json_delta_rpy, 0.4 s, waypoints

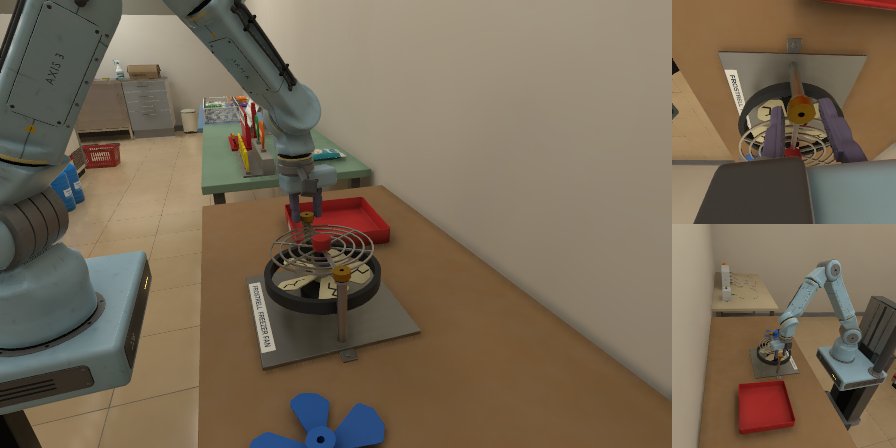R 494 49 140, 1 0 -100, 97 23 1, 35. Base. Camera 356 -621 429, 28 87 -41, 95 -31 -2

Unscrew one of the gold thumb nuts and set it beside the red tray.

{"arm": {"position": {"x": 3.8, "y": 15.0, "z": -0.5}, "rotation": {"roll": 0.1, "pitch": 0.1, "yaw": -51.5}}, "base": {"forward": 0.0, "left": -0.1, "turn_left": 0.0}}
